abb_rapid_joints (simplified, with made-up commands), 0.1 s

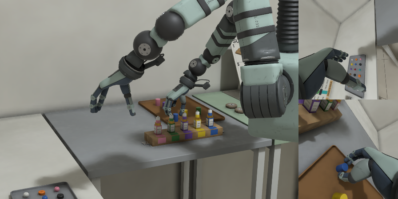R joints 129 35 -20 92 -34 -20 -69, 498 -373 833, 0 -1 -100, 72 69 -1, 30, tips 12 18 104, 20 61 105, 5 61 105, -8 34 55. L joints 170 -13 -36 129 -34 -11 -11, 433 287 1053, 0 0 -100, -100 0 0, 81, tips 13 10 103, 18 -89 104, 3 -89 105, -11 -90 102. Torso joints 679. Base. Camera -109 1373 1444, 36 -89 -29, -92 -38 0
T_ROB_R: MoveAbsJ [129.0,34.7,-19.6,92.0,-34.2,-20.1,-68.6], v10, fine, tool0;
T_ROB_R: g_MoveTo 30.0;
T_ROB_R: Set_thumb [12.2,18.1,104.2];
T_ROB_R: Set_index [19.8,60.6,104.9];
T_ROB_R: Set_middle [5.5,60.8,105.4];
T_ROB_R: Set_ring [-8.1,33.8,55.1];
T_ROB_L: MoveAbsJ [170.0,-12.8,-35.8,129.3,-34.2,-11.2,-11.1], v10, fine, tool0;
T_ROB_L: g_MoveTo 80.6;
T_ROB_L: Set_thumb [12.6,10.3,103.3];
T_ROB_L: Set_index [17.7,-89.0,104.3];
T_ROB_L: Set_middle [3.4,-89.5,105.3];
T_ROB_L: Set_ring [-10.6,-90.1,102.1];
Set_torso [679.2];
Set_base [0.0,0.0,0.0];

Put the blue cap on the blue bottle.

T_ROB_R: MoveAbsJ [128.6,34.8,-19.3,91.9,-34.0,-19.7,-68.4], v30, fine, tool0;
T_ROB_R: g_MoveTo 21.2;
T_ROB_R: Set_thumb [12.2,23.1,104.2];
T_ROB_R: Set_index [19.8,56.6,104.9];
T_ROB_R: Set_middle [5.5,55.7,105.4];
T_ROB_R: Set_ring [-8.1,33.7,54.3];
Set_base [0.0,0.1,0.0];
